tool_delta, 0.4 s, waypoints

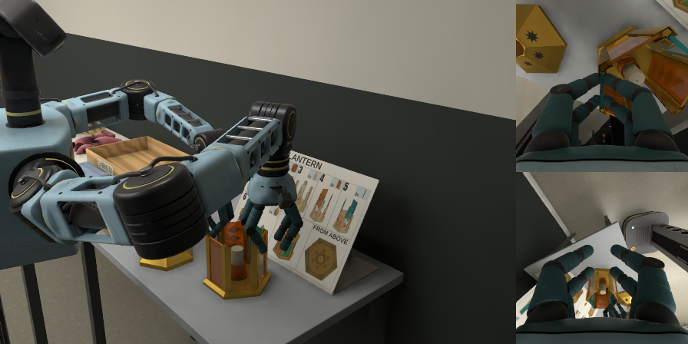R 26 434 800, 0 100 0, -97 0 -25, 22, tips 18 -19 131, 19 20 131, -19 19 131, -19 -19 131. L -106 568 1102, -1 100 -1, 94 1 -34, 0, tips 18 7 130, 19 -7 130, -19 -7 130, -19 7 130. Base. Camera 704, 0 35 94, 100 -1 0

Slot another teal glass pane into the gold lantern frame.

R499500500500500500499t500500500i500500500m500501500r500499500 L500501498499501498508t500506500i500494500m500494500r500506500 B500500500
